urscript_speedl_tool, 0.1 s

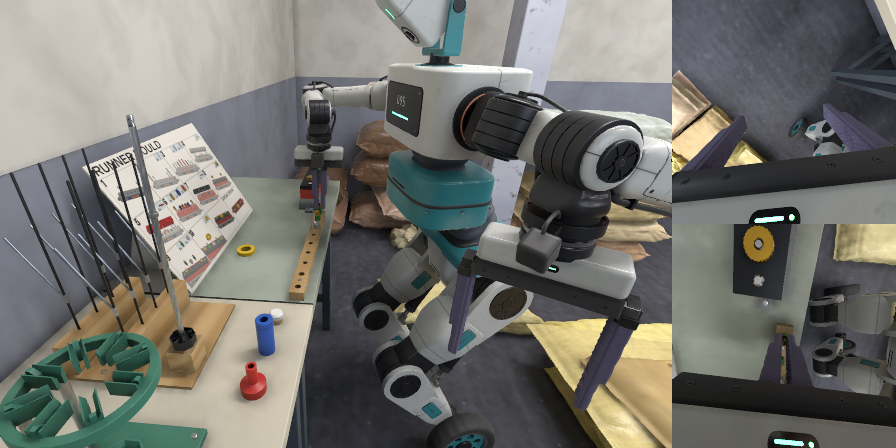R -43 400 942, 0 100 1, 100 0 -8, 8. L 216 334 301, 0 100 0, -83 0 55, 128. Base. Camera 450, 0 44 90, 100 -1 0

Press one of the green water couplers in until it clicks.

speedl(in_tool([0.010, -0.002, -0.115, 0.00, 0.00, 0.00]), a=5) # right
rq_move(255) # right
speedl(in_tool([0.000, 0.000, 0.000, 0.00, 0.00, 0.00]), a=5) # left
rq_move(0) # left
set_base([0.000, 0.000, 0.00])
